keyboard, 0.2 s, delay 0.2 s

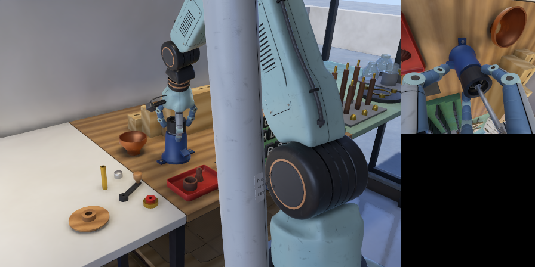R -59 435 993, -6 94 34, -16 -35 93, 66, tips 0 -47 147, 34 17 150, -35 15 149. Base. Camera 552, 1 42 91, 100 -3 0

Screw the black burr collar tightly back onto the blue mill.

> a8 w3 e20 x15
